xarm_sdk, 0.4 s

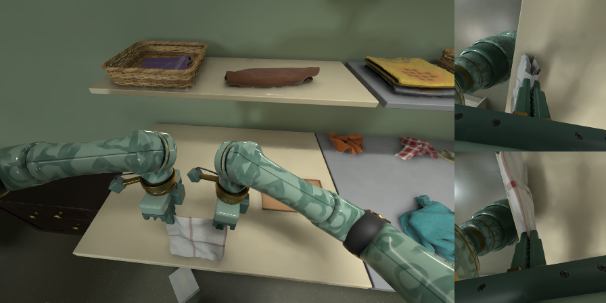R 317 44 956, -16 18 -97, 99 0 -16, 3. L 315 171 964, -16 0 -99, 99 -1 -16, 3. Base. Head 6 46. Camera 135 8 1407, 69 7 -72, 10 -99 0
right.set_servo_cartesian([317.2, 43.8, 956.2, -170.5, -10.0, 88.5])
right.set_gripper_position(21)
left.set_servo_cartesian([314.9, 171.0, 964.4, -170.9, 0.1, 89.7])
left.set_gripper_position(22)
base.move(0.0, 0.0, 0.0)
head.move(5.8, 45.8)

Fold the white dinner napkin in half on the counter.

right.set_servo_cartesian([340.7, 43.6, 952.4, -171.1, -10.1, 88.9])
right.set_gripper_position(11)
left.set_servo_cartesian([339.0, 170.8, 960.9, -171.6, 0.3, 89.7])
